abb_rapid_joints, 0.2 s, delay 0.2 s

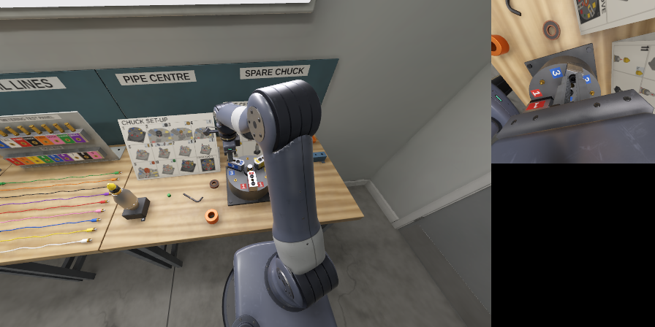R joints -21 37 78 0 66 -73, 515 171 152, -1 0 -100, 100 6 -1, 14. Torso joints 538. Base. Head -5 50. Camera 18 147 699, 64 -6 -77, -9 -100 0
MoveAbsJ [-20.6,36.6,78.0,-0.1,65.7,-73.0], vmax, fine, tool0;
g_MoveTo 13.6;
Set_torso [538.1];
Set_base [0.0,0.0,0.0];
Set_head [-5.1,50.1];

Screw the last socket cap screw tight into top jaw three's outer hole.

MoveAbsJ [-20.5,36.7,78.1,0.1,65.6,-49.7], vmax, fine, tool0;
g_MoveTo 0.0;
Set_base [0.1,0.0,0.0];
